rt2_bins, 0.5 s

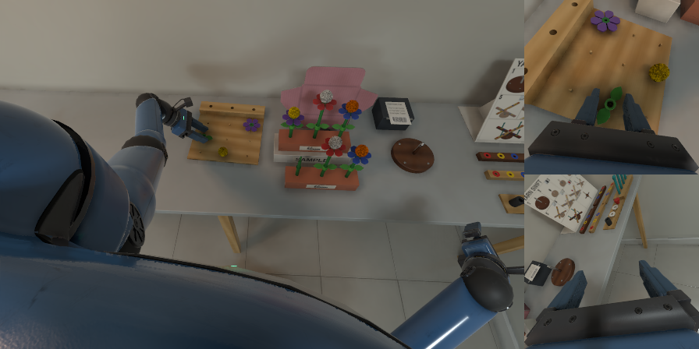R 454 -431 962, 71 -41 -57, -65 -70 -30, 94. L 571 473 831, 31 -57 -76, -88 -47 0, 43. Base. Camera 91 26 1604, 45 19 -87, 39 -92 0

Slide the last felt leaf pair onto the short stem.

0 128 128 128 128 128 128 0 128 128 126 128 128 128 160 128 128 128
